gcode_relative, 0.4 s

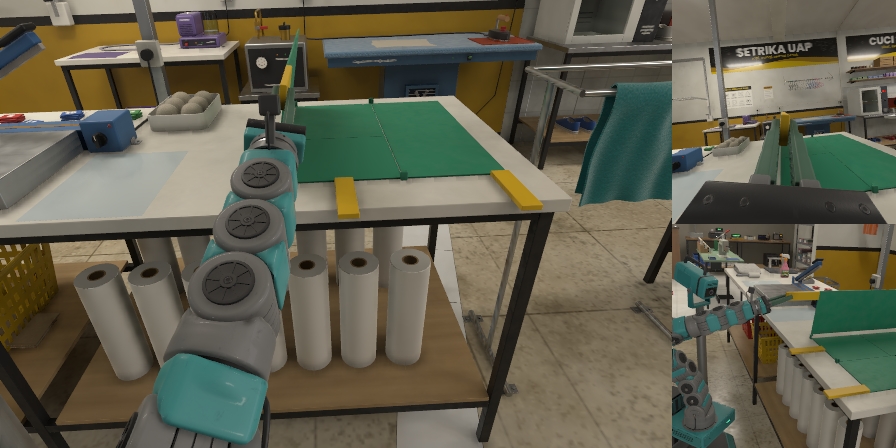R 450 154 1084, 71 63 30, 70 -69 -19, 11. Camera 27 -354 1244, 62 59 -52, 68 -74 -3

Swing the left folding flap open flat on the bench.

G91 G1 X-43.5 Y43.4 Z-1.8 A-12.4 B-11.5 C1.8 S8.9
